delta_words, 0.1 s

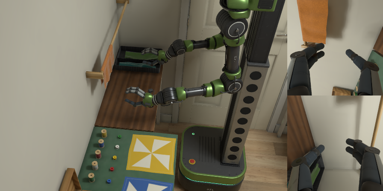R 7 1301 1782, -99 9 7, -9 -100 2, 55, tips 0 -36 145, 12 36 147, -12 35 147. L -84 1280 1394, -98 -12 19, -12 99 3, 55, tips 0 37 145, 12 -36 147, -12 -35 147. Base. Camera 1506, 0 68 74, 100 0 0

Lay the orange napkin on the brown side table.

R left 16 up 11 near 47 ccw 1 tipleft 9 close 1t500500500i500499500m500499500 L left 11 up 11 near 3 tipaway 1 tipleft 6 open 1t500501500i500500500m500499500 B500500500
